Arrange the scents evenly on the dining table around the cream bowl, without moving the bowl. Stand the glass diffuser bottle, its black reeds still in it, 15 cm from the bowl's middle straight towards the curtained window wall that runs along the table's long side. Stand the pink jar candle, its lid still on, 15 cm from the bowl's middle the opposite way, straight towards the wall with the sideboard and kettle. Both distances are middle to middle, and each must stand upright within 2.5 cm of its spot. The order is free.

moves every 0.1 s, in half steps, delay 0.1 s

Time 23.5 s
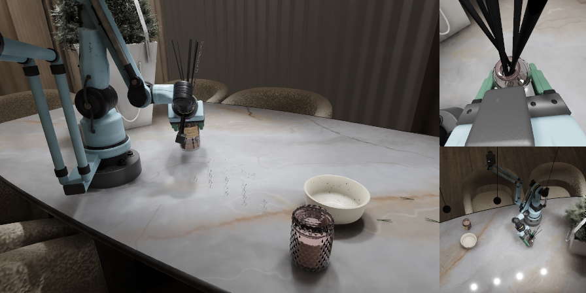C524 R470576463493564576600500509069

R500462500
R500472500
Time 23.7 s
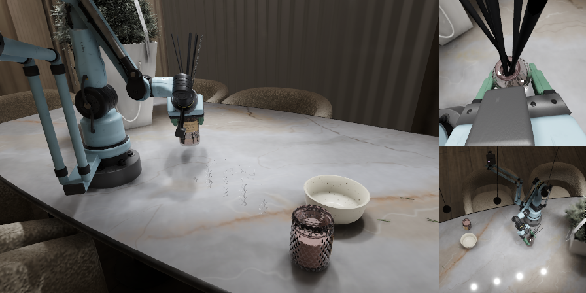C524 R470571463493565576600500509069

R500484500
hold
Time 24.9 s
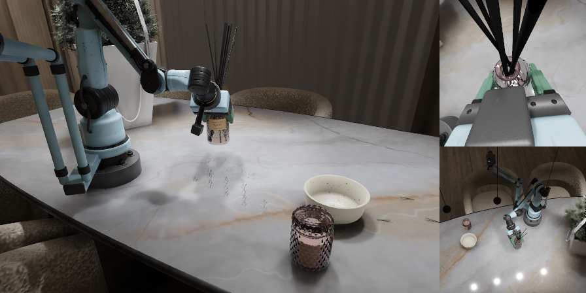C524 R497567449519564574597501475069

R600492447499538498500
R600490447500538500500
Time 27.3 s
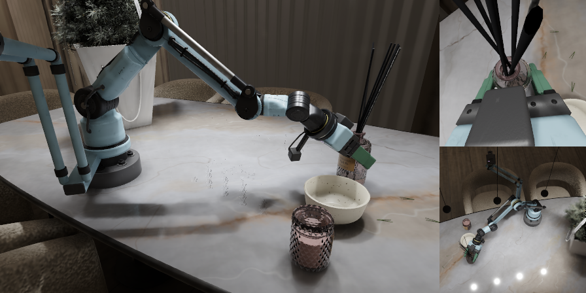C524 R578579404574564520526500403069

hold
hold
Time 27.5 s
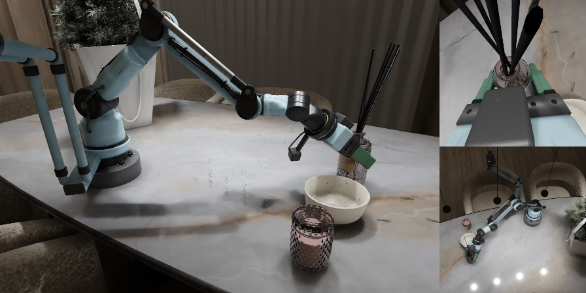C524 R578578403574564520526500403069

R500500500500500500525
hold
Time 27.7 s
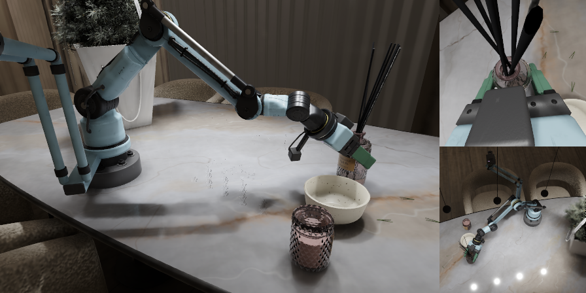C524 R578578403574564520526500403069

hold
hold
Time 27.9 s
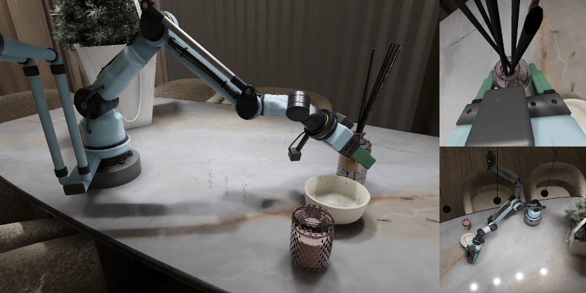C524 R578579403574564520526500403069

hold
hold
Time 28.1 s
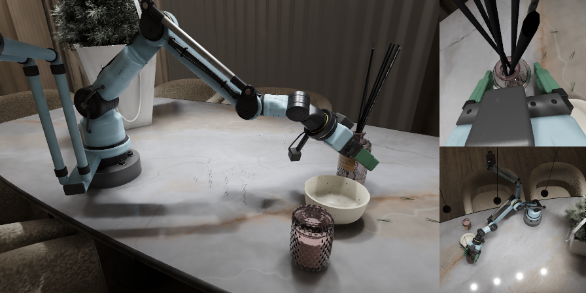C524 R578578403574564520526500403093

R493496498
R479484495
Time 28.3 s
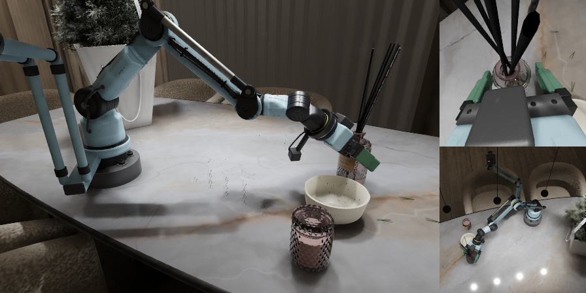C524 R578578403574564520526500403094

R462470490
R444452486
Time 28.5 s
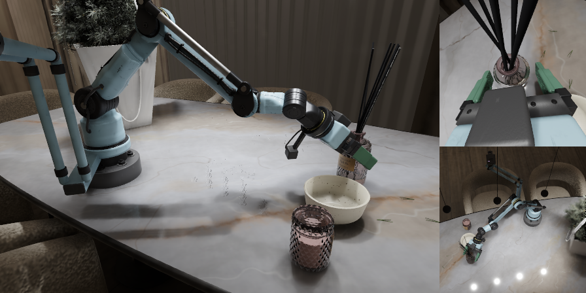C524 R575576403574564520526500403094

R432440482
R427436479
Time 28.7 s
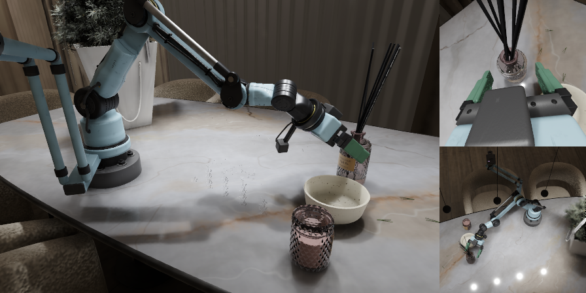C524 R568570401574564520526500403094

R432442482
R447454487
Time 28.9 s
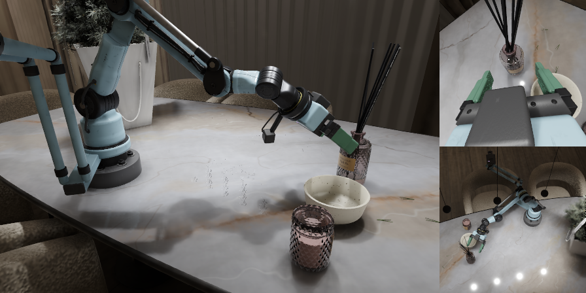C524 R560563399574564520526500403094

R465470491
R486486497
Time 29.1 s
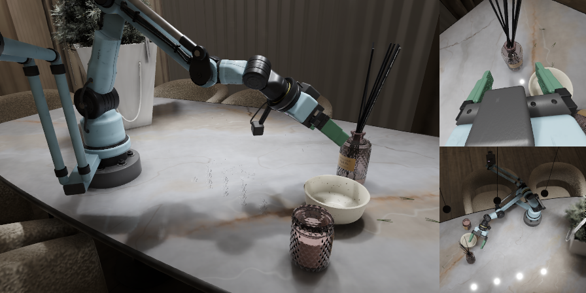C524 R555559398574564520526500403094

R497496499
hold
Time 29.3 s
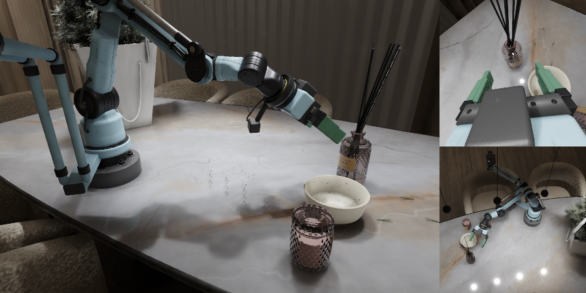C524 R554558397574564520526500403094

hold
hold
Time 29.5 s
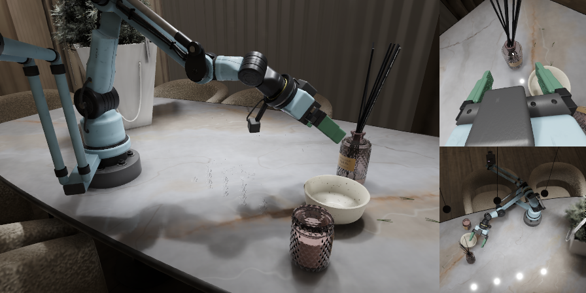C524 R554558397574564520526500403094

hold
hold
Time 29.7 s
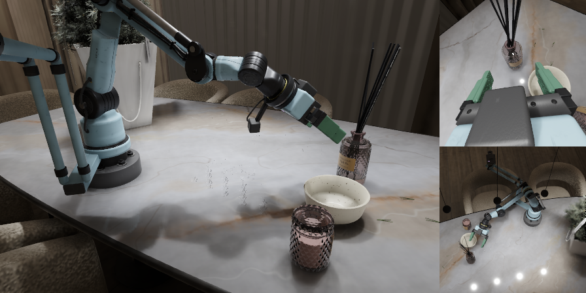C524 R554558397574564520526500403094

hold
hold
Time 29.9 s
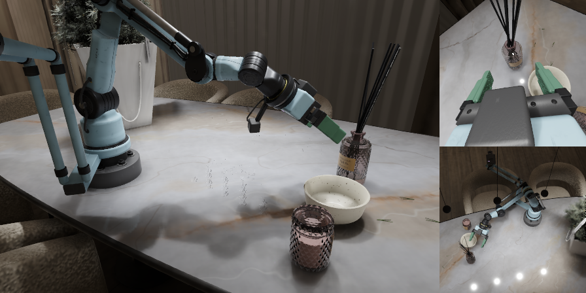C524 R554558397574564520526500403094

hold
hold
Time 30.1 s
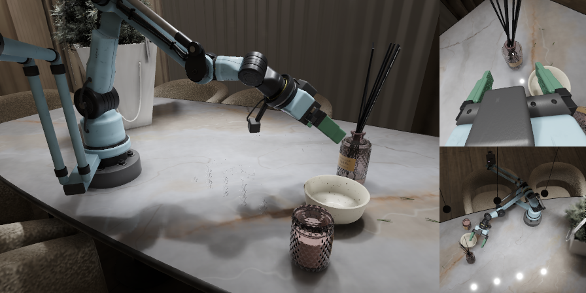C524 R554558397574564520526500403094

hold
hold
